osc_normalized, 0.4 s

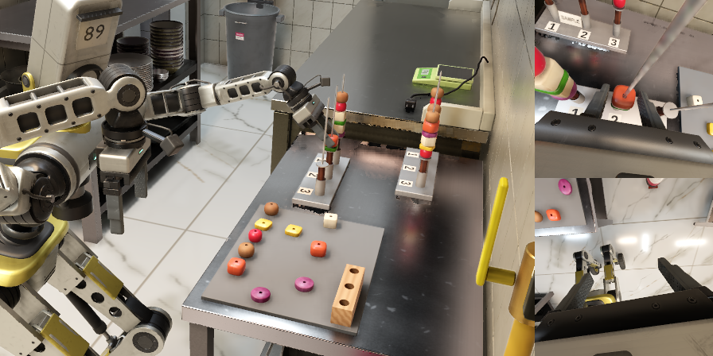R 279 -292 277, 0 0 -100, 0 -100 0, 110. L 596 406 135, 70 -12 -71, -16 -99 0, 48. Base. Camera 603 -1158 812, -10 88 -46, 99 14 5

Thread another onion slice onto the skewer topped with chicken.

[0.000, 0.000, 0.000, 0.000, 0.000, 0.000, -1.00, -0.319, 0.000, -0.005, 0.000, 0.000, 0.000, 0.12, 0.000, 0.000, 0.000]
